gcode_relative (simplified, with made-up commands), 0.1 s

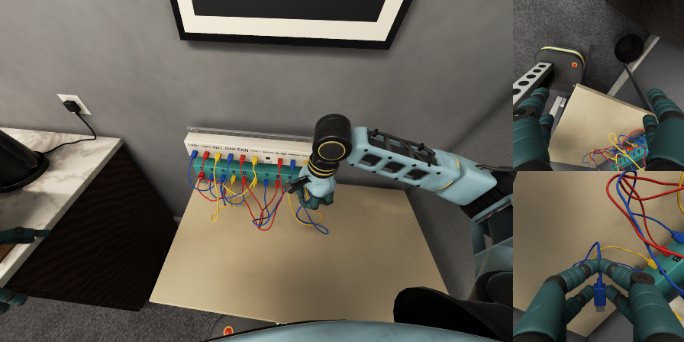R 372 -201 991, 1 -3 -100, 95 31 -1, 0, tips 19 -3 130, 19 6 132, -19 14 131, -19 -11 131. L 303 439 1021, 5 -26 -96, 99 16 1, 112, tips 19 66 131, 19 -66 131, -19 -66 131, -19 66 131. Base. Camera 128 -12 1446, 63 -11 -77, -17 -99 0

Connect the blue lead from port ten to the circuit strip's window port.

T1 G91 G1 X9.7 Y14.5 Z4.2 A-0.1 B0.0 C7.0 S0.0
